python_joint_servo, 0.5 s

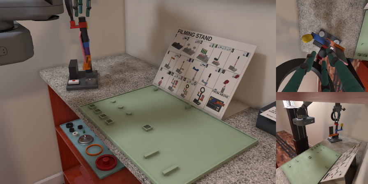R joints 29 -78 36 74 -10 71 160, 471 317 1225, -2 22 -98, 71 -68 -16, 42. Torso joints 976. Camera -2 -810 1386, 52 74 -43, 82 -57 -1
arm.servo_j([0.499, -1.365, 0.634, 1.298, -0.169, 1.246, 2.795])
arm.gripper.move(0.042)
torso.move(0.976)

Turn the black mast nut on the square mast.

arm.servo_j([0.513, -1.383, 0.649, 1.303, -0.158, 1.218, 2.802])
torso.move(0.974)
